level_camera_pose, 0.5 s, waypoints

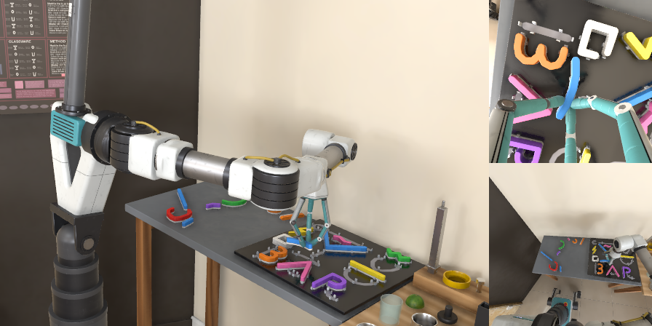R 218 767 1570, -1 100 0, 88 1 47, 5, tips 0 -16 199, 5 3 198, -4 3 198. Base. Camera 833, 2 32 95, 100 -5 0
R554692643499600500588501547005t500500500i500500500m500500500 B500500500

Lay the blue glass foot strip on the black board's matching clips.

R558695639500600500586500550008t500518493i488487493m510483493
